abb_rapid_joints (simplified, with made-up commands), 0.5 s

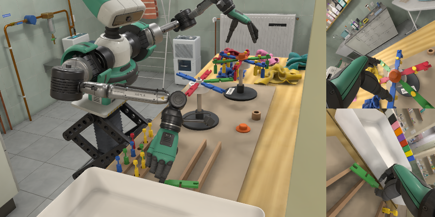R joints 128 62 -126 89 67 -97 94, 513 -491 64, -25 -7 -97, 24 -97 1, 11, tips 15 28 125, 15 66 126, 7 43 74, -10 40 66, -21 39 59. L joints 117 59 -76 100 75 -92 48, 562 274 266, 0 -1 -100, -98 -18 0, 96, tips 15 12 123, 21 -106 124, 4 -106 125, -13 -107 122, -28 -104 102. Torso joints 193. Base. Camera 851 -1135 640, -40 80 -44, 91 42 -7
T_ROB_R: MoveAbsJ [128.1,62.4,-126.3,88.6,67.4,-97.4,93.6], v10, fine, tool0;
T_ROB_R: g_MoveTo 11.4;
T_ROB_R: Set_thumb [15.0,28.1,124.5];
T_ROB_R: Set_index [15.5,65.6,125.6];
T_ROB_R: Set_middle [6.5,43.5,74.3];
T_ROB_R: Set_ring [-10.3,40.1,65.7];
T_ROB_R: Set_little [-21.2,39.4,59.4];
T_ROB_L: MoveAbsJ [117.4,59.3,-76.3,99.8,74.9,-91.7,47.9], v10, fine, tool0;
T_ROB_L: g_MoveTo 96.0;
T_ROB_L: Set_thumb [15.1,12.0,123.1];
T_ROB_L: Set_index [21.1,-105.7,124.2];
T_ROB_L: Set_middle [4.0,-106.2,125.3];
T_ROB_L: Set_ring [-12.5,-106.9,121.5];
T_ROB_L: Set_little [-28.1,-104.4,102.2];
Set_torso [193.2];
Set_base [0.0,0.0,0.0];

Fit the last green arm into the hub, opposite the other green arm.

T_ROB_R: MoveAbsJ [126.8,62.3,-126.3,88.5,67.0,-96.3,94.4], v30, fine, tool0;
T_ROB_R: g_MoveTo 6.4;
T_ROB_R: Set_thumb [15.0,33.1,124.5];
T_ROB_R: Set_index [15.5,60.6,125.6];
T_ROB_R: Set_middle [6.6,43.4,73.6];
T_ROB_R: Set_little [-21.5,39.4,58.8];
